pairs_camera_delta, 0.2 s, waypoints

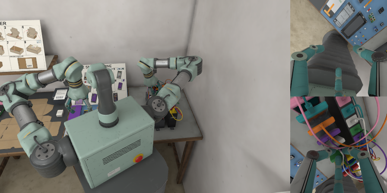R 66 -25 1264, 29 70 65, 59 41 -70, 18, tips 0 -17 147, 15 9 147, -14 8 147. L -308 60 935, -1 75 66, 15 -65 75, 81, tips 0 48 146, 42 -24 146, -42 -25 147. Base. Camera 1002, 2 -75 -66

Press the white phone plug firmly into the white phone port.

R: position x=+4 y=-5 z=+6 grip=-7 thumb thumb_x=+0 thumb_y=+3 thumb_z=-1 index index_x=-3 index_y=-2 index_z=-2 middle middle_x=+4 middle_y=-2 middle_z=-2 | L: position x=+0 y=+0 z=+0 grip=+1 thumb thumb_x=+0 thumb_y=+0 thumb_z=+0 index index_x=+0 index_y=+0 index_z=+0 middle middle_x=+0 middle_y=+0 middle_z=+0 | base forward=+0 left=+0 turn_left=+0.0
